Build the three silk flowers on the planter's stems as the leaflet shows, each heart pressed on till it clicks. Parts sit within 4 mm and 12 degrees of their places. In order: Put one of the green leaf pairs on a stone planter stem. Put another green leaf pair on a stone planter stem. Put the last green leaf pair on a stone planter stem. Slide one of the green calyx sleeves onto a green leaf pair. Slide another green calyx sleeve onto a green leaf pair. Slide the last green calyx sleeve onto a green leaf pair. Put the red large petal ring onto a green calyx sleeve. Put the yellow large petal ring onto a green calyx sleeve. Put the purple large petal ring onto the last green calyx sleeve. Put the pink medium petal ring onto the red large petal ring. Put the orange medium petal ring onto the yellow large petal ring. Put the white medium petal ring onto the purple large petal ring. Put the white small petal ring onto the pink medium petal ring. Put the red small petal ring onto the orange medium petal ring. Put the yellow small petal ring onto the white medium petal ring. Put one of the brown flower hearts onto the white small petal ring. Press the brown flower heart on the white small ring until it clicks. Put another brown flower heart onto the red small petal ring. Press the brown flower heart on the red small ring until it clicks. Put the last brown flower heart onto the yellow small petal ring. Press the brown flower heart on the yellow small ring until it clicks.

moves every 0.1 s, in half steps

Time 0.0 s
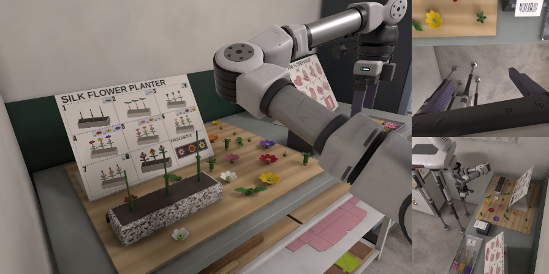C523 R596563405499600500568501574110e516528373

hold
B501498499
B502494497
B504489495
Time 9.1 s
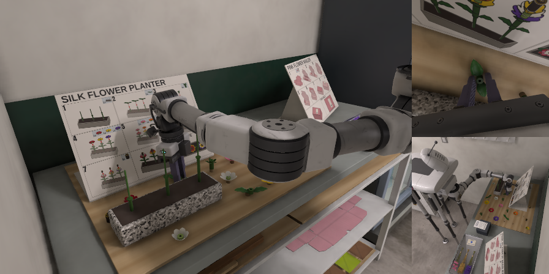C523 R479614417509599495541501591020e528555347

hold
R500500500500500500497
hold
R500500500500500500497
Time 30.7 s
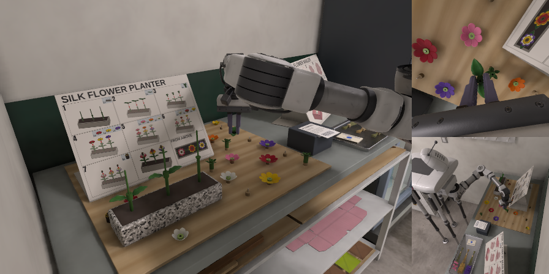C523 R523595459500600500403500523014e527532371

R463446415497532499500
R461448415498532501500
R462450414500532500500
R461450412500534500500
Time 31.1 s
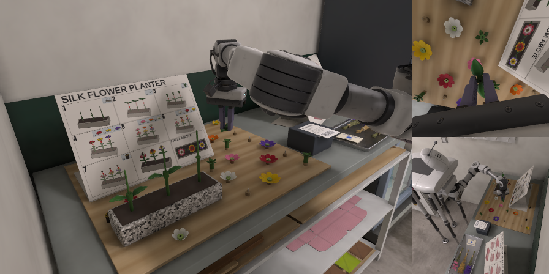C523 R514584440500600500411500545014e531529354

R462450414497534499500
R462450414497532499500
R462450414500532500500
R461450412500532500500
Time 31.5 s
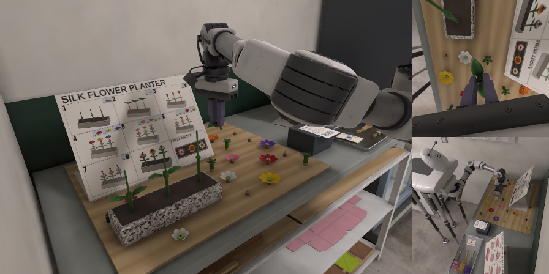C523 R506573422500600500424500565014e537528340

R460452413500530500500
R460454413498528501500
R461460410498526501500
R462466414500522500500
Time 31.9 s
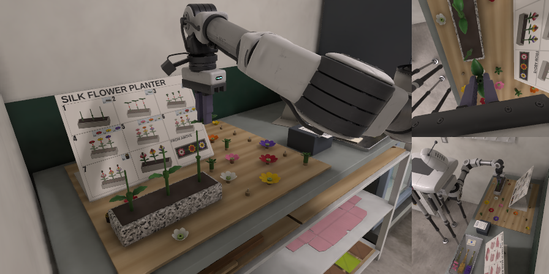C523 R499565406500600500437500578014e543529330

R470486432500514500500
R480502456
R489508479
hold
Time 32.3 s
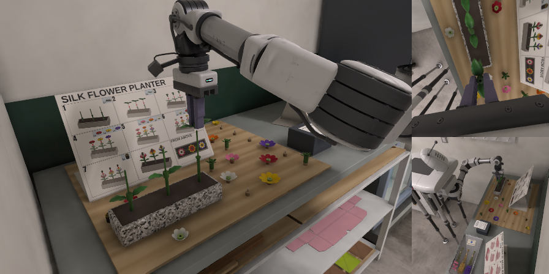C523 R494563395500600500442500581014e545530325

hold
hold
hold
hold
R501500502
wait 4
R500502500
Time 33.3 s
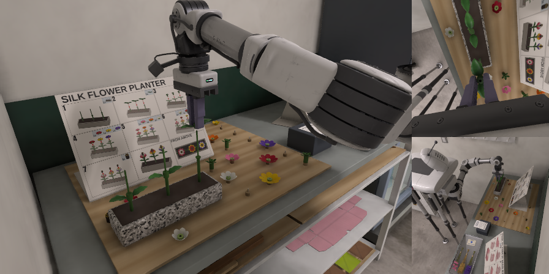C523 R494563395500600499442500581014e545530326

R500506500
R500510500e503492501
R500510500e508484498
R500510500e510482497
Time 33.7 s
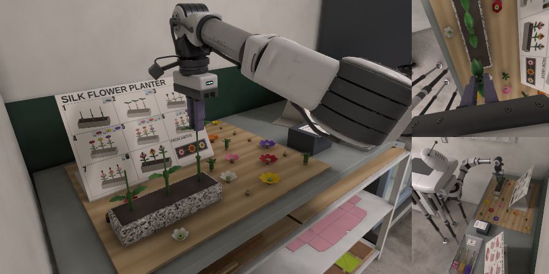C523 R494565395500600499442501581014e546529325

R500508500e506488499
hold
hold
hold
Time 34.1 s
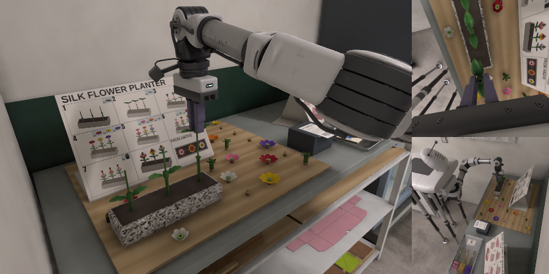C523 R494566395500600499442500581014e547527325

R501520502
R501540502
R501554502
R500556500
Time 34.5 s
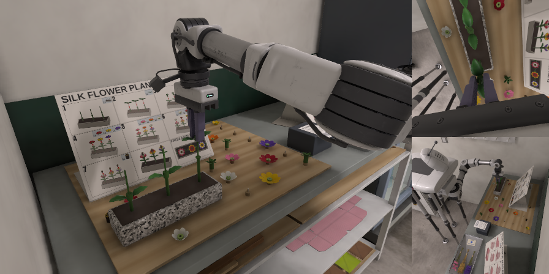C523 R494573395500600499442501581014e547530324

R500554500
R500548500500500500509
R501528502
R501510502
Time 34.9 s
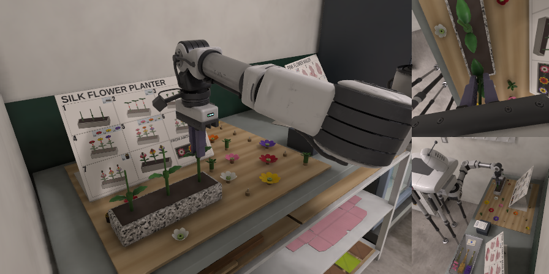C523 R494582395500600499442501582014e546535322

hold
R499496498
R499476498
R500448500
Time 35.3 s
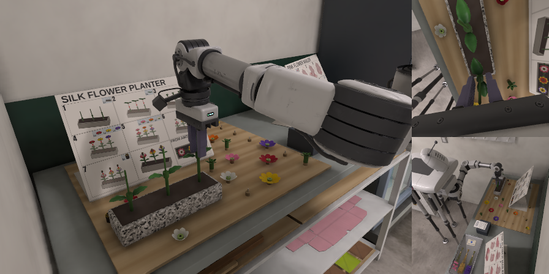C523 R494580395500600499442500582023e546534323

R500420500
R502408504
R506432524500502500500
R511470548500508500521
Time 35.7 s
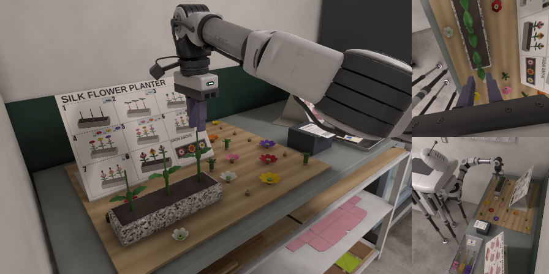C523 R495564397500600499442500582023e546526326

R515508569499512498500
R519532580500516500500
R519544580500516500500
R519550576500518500500
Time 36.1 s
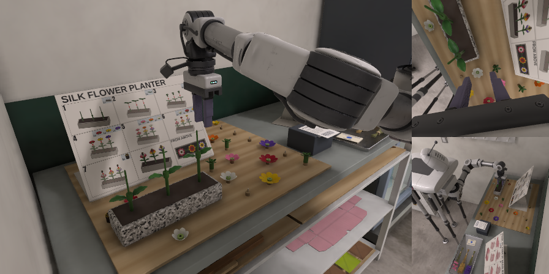C523 R498569413500600499451501587044e540528335

R517564572500518500500
R517578568500520500500
R515592555500520500500
R509598540502518499500
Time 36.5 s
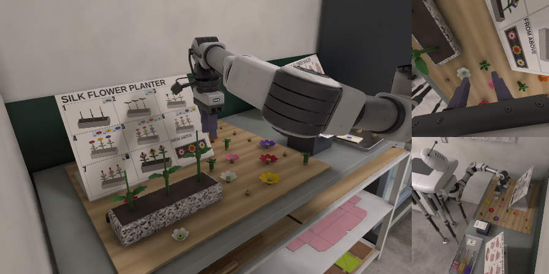C523 R502582425500600499463501593044e533535343

R505586522503512501500
R502564508501506502500
R501534502
R501510502500502500500
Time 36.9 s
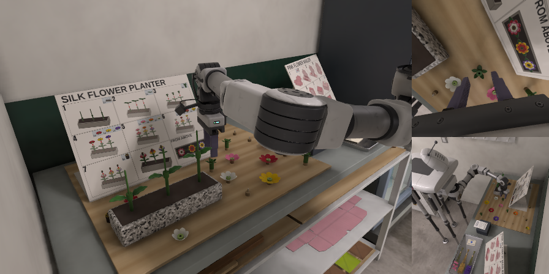C523 R503599430500600499470501595044e531542344

hold
hold
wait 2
R499500498
hold
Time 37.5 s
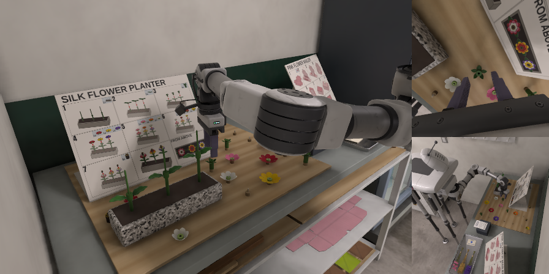C523 R503599430500600499471501596044e531542344

R499500498
hold
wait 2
R500516500
R500534500
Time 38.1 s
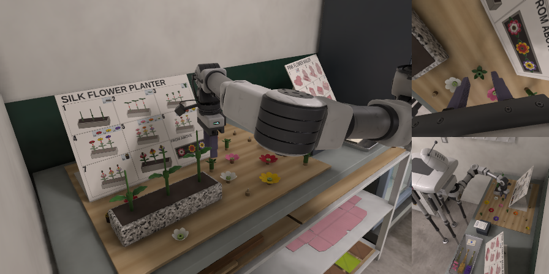C523 R503600429500600499471501596044e531542344

R500542500
R500538500
R500524500
hold
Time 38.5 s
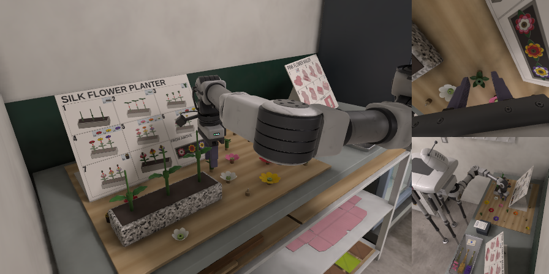C523 R503607429500600499471501596044e531546344

hold
R500500500500500500497
R500500500500500500496
hold
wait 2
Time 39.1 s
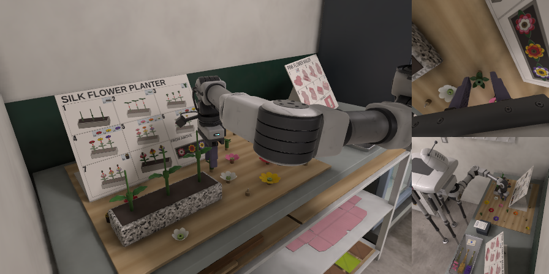C523 R503608429500600499471501596040e531546344

R500500500500500500497
hold
R500500500500500500497
hold
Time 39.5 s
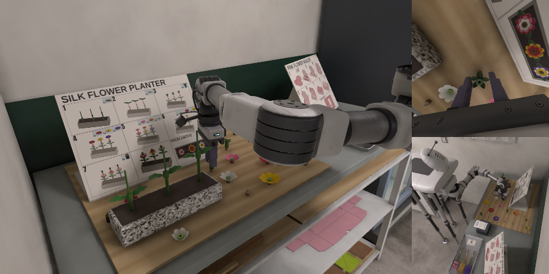C523 R503608429500600499471501596034e531546344

R500500500500500500497
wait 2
R500498500
R500484500
R499466498
R493446490
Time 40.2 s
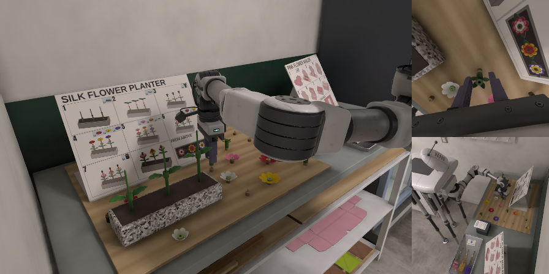C523 R502603429500600499471501596034e531544344

R484434477
R469428457
R457430443
R450436433
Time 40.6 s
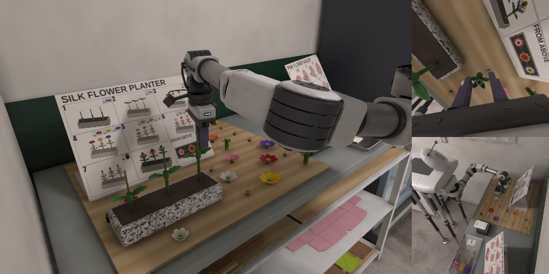C523 R495588420500600499471501596034e534538340

R446442429
R444446426500498500500
R443450424
R444454421
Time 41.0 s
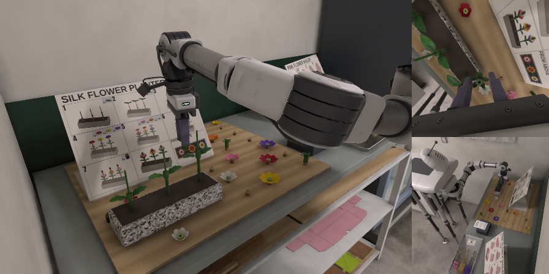C523 R485578406500600500470500595034e538534335

R442456422
R441460420
R441462420
R441464420
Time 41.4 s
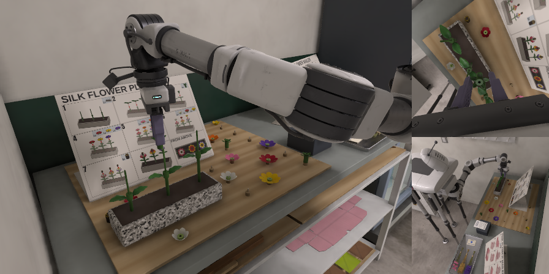C523 R471568387500600500470501595034e540531333

R438470419
R439484421
R444500426
R462520448
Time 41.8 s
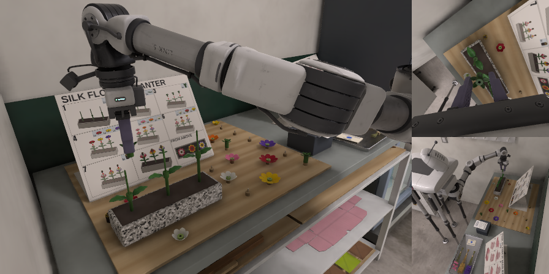C523 R458565371501600500469501595034e538531336

R479532473
R490526489
hold
hold
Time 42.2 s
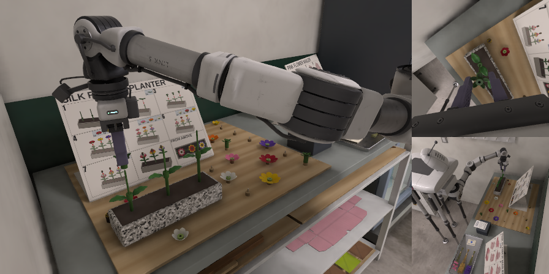C523 R457569369500600499470501595034e537533336

hold
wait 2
R500502500
R500504500
R499508498
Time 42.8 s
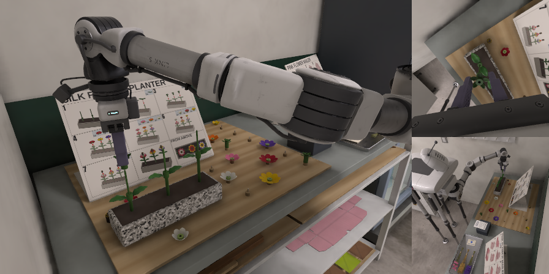C523 R457570369500600499470501595034e538533336

R500510500
R500512500
R500510500
R500506500
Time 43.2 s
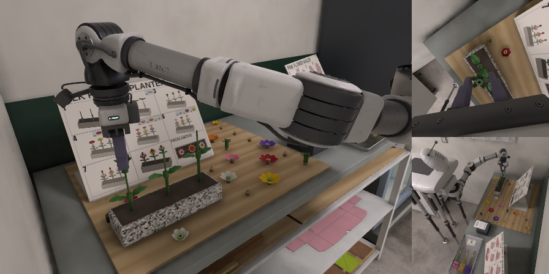C523 R457572368500600499470501595034e538534335

hold
hold
R500516500
R500534500
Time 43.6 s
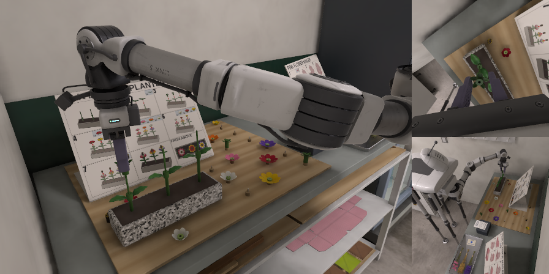C523 R457574369500600499470501595034e538535335

R500544500
R500546500
R499544498
R500536500500500500510
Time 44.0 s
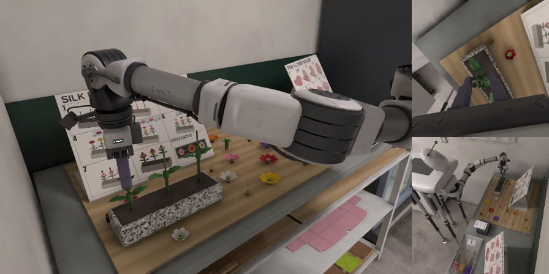C523 R457584368500600499470501595034e538539332

R500520500
R502508499
hold
R500498500
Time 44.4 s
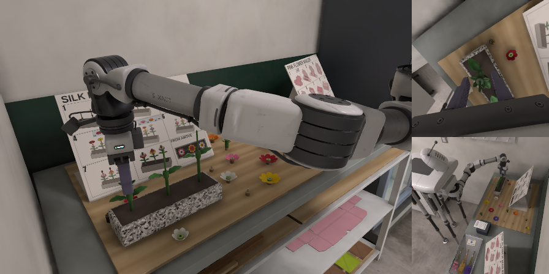C523 R457586368500600499470501595044e538541332

R498484501
R500468500
R500450500
R502438504
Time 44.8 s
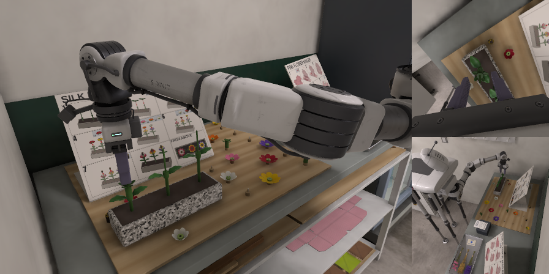C523 R457578368500600499470501595044e538538333

R511436517
R521446532
R535464559
R547484579
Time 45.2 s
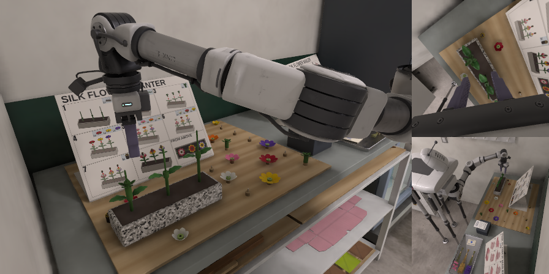C523 R462568378500600499470501595044e538532335

R554502587
R555512589
R553520590
R553522590
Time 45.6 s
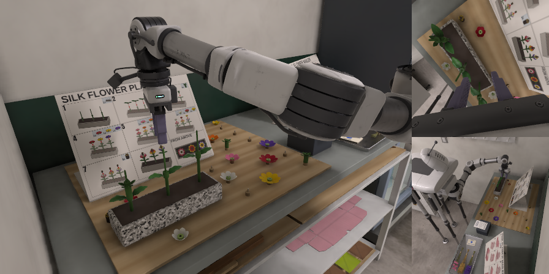C523 R472570394500600499469501595044e538532336

R554524587
R553526585
R553528585e485500528
R554528587
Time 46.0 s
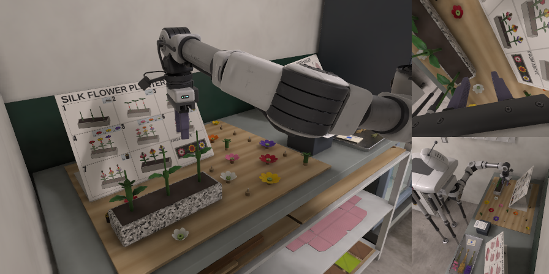C523 R485576415500600499469501595044e535532340

R554526587
R554526587
R551526586
R551528586
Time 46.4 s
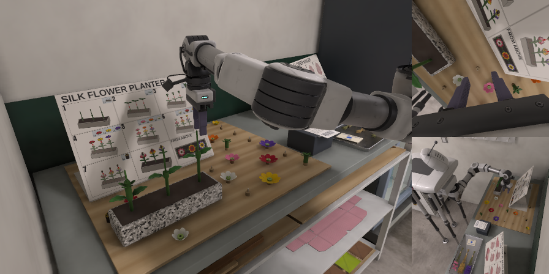C523 R496582433499600499470501595044e531533349

R554528587
R554530587
R553532585
R552534583
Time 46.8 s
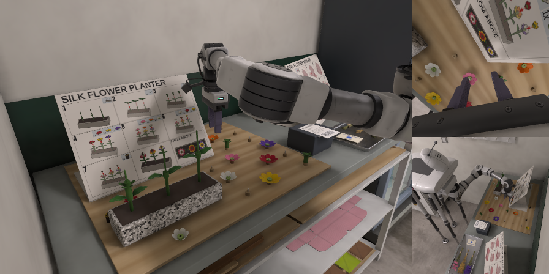C523 R508589451500600499470501595044e527535362

R549536583
R546540577
R534540557
R520536535
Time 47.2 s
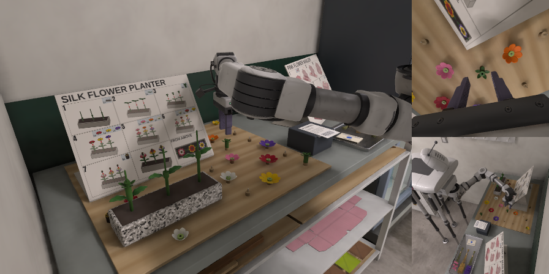C523 R517597465499600499470501595044e525538375

R510522515
hold
hold
hold
R498516501
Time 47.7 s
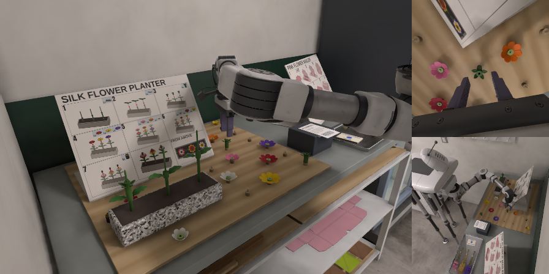C523 R517599466499600499470500595044e525539377

R498534501
R500542500
R502538499
R500524500
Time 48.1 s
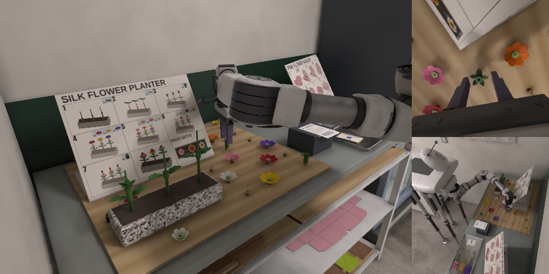C523 R517606466500600499470500595044e524543377

hold
hold
R500500500500500500497
R500500500500500500496
hold
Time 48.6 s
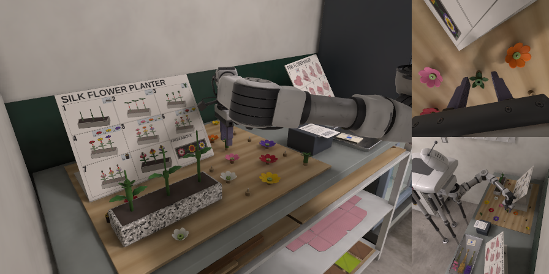C523 R517608467499600499470500595043e524543377

hold
R502500499500500500497
hold
R500500500500500500497
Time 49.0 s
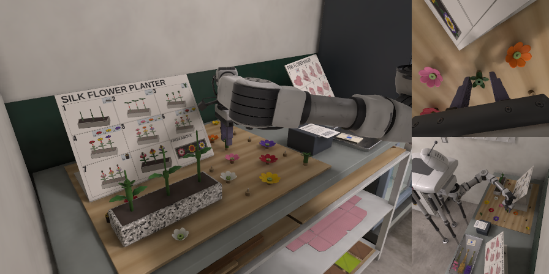C523 R518608466499600499470500595037e524543377

hold
R500500500500500500497
hold
R500496500
R500484500
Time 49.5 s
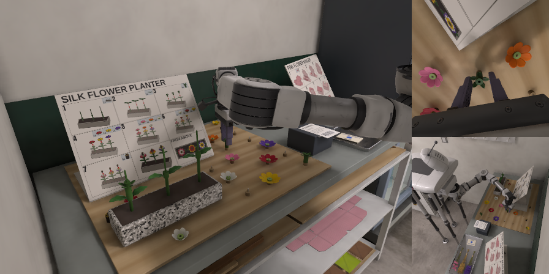C523 R517607466499600499470500595034e524543377

R498468496
R489454479
R479444459
R468444438
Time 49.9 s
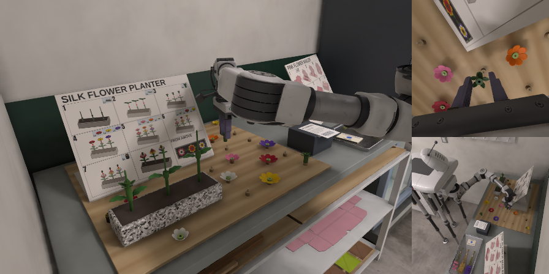C523 R515598462499600499470500595034e525539372

R462446423
R458450414
R457452412
R457456412
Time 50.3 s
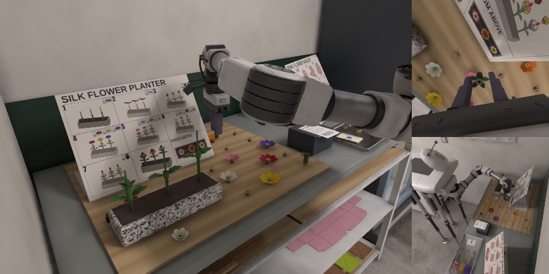C523 R507587445499600500470500595034e528534357

R457458412
R457460412
R456460410
R456460410
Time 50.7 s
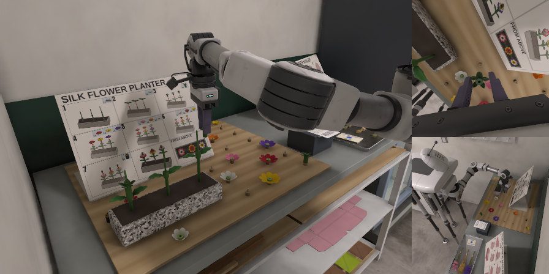C523 R497579426500600500470500595034e534532344

R454458411
R456460410
R456462410
R456462410
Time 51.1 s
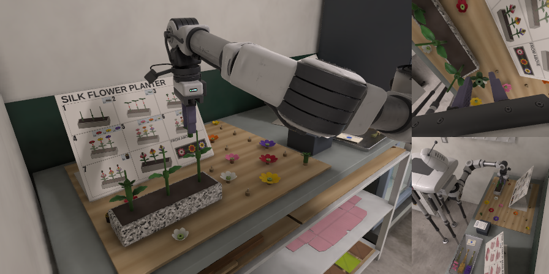C523 R488570407500600500470500595034e539530335

R456464410
R456470410
R458478414
R465494432
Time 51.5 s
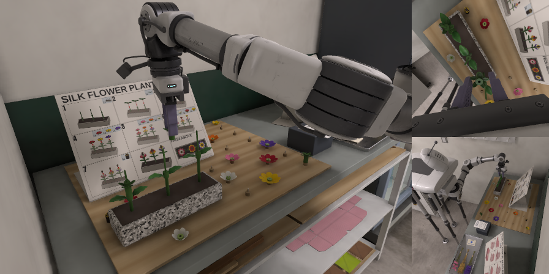C523 R478564388500600500470500595034e543529330

R476506454
R489510479
hold
hold
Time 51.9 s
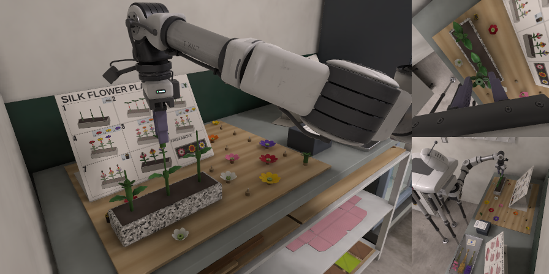C523 R475565382500600499470501595034e543530328

R500500500
hold
R500502500
R500504500
R500508500
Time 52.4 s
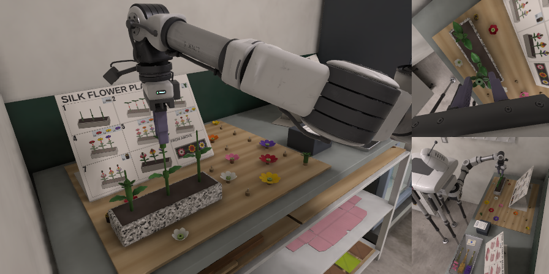C523 R475565382500600499470501595034e543530328

R500510500
R500512500
R500510500
R500506500
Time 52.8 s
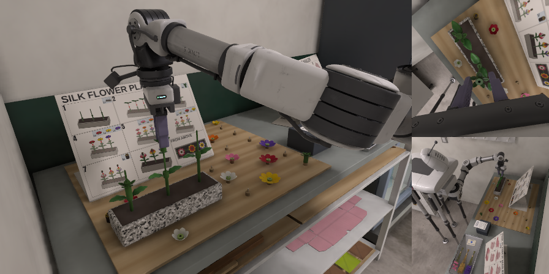C523 R475567382500600499470501595034e543531328

hold
hold
R500516500
R500532500
